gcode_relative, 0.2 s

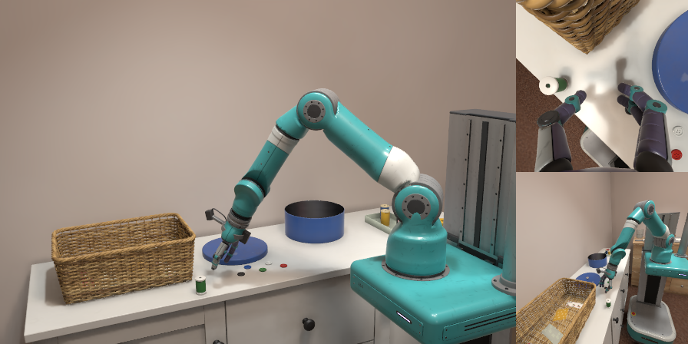R 421 -336 58, 32 -30 -90, -68 -73 0, 41, tips 0 -28 122, 10 27 123, -10 27 123. Camera 770 859 593, -35 -91 -23, -93 37 -3

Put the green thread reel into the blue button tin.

G91 G1 X17.2 Y19.5 Z19.1 A0.0 B-0.4 C3.3 S41.4
